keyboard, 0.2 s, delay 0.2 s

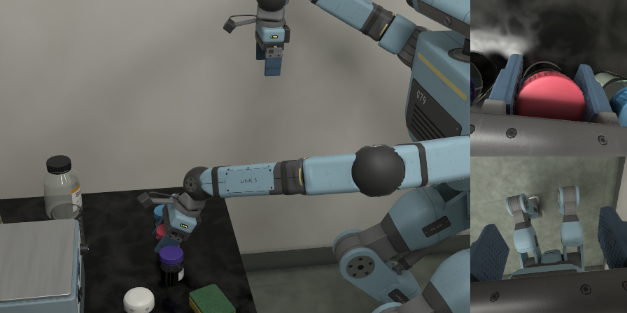R 102 643 1556, 0 100 0, -17 0 99, 94. L -136 947 1209, -49 87 -9, -18 0 98, 51. Camera 995, 2 51 86, 100 -3 0

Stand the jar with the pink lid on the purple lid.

L> r20 s1 x10
